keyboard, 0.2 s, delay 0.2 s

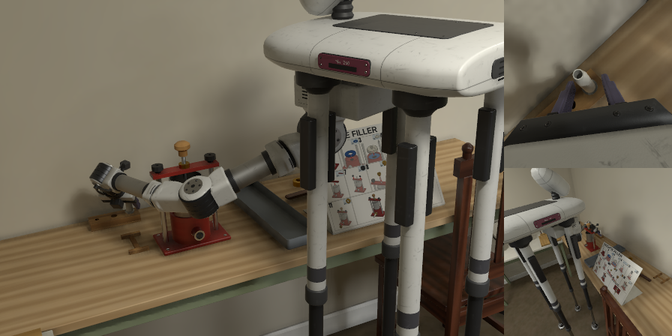R -446 842 1789, 11 75 66, 99 0 -16, 49. Base. Camera 894, -2 38 93, 100 5 0

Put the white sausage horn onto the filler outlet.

> x39
